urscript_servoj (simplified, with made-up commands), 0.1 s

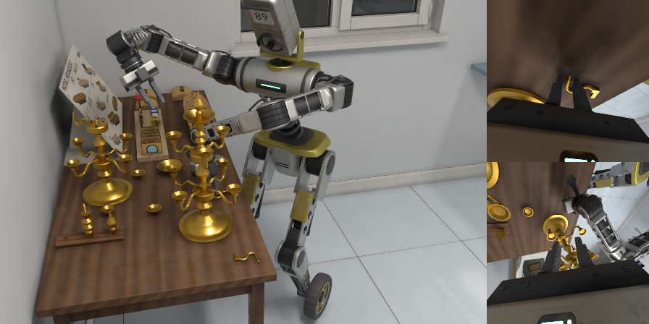R joints 131 52 -114 82 -37 92 146, 444 -226 1128, -10 51 -85, -89 34 31, 28. L joints 93 -15 -117 80 -88 77 -22, 365 -84 794, 12 23 -96, -89 45 0, 20. Torso joints 363. Base. Camera 1546 768 1743, -74 -45 -50, -52 85 -1
right: servoj([2.2799, 0.9020, -1.9975, 1.4273, -0.6502, 1.6031, 2.5535])
right: rq_move(190)
left: servoj([1.6255, -0.2676, -2.0411, 1.3968, -1.5349, 1.3485, -0.3850])
left: rq_move(209)
set_torso([0.363])
set_base([0.000, 0.000, 0.0000])

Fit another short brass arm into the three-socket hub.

left: servoj([1.6262, -0.2675, -2.0404, 1.3974, -1.5344, 1.3493, -0.3849])
left: rq_move(255)
set_base([0.000, 0.000, 0.0001])
